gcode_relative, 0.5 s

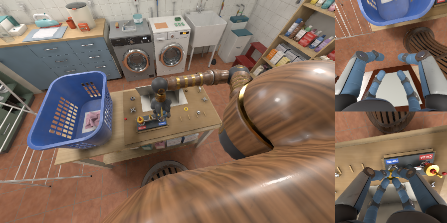R 465 -185 970, -1 0 -100, 93 38 -1, 16, tips 0 -19 178, 18 0 179, 0 17 178, -20 0 179. L 386 479 1306, 0 0 -100, 34 -94 0, 60, tips 0 40 178, 40 0 178, 0 -40 179, -40 0 178. Base. Head -28 58. Camera 95 -31 1658, 46 -25 -85, -47 -88 0

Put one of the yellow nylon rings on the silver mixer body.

T1 G91 G1 X46.5 Y63.4 Z14.2 A-0.1 B0.0 C-0.1 S1.7
T2 G91 G1 X-0.3 Y0.5 Z-0.1 A0.0 B0.0 C0.0 S60.0
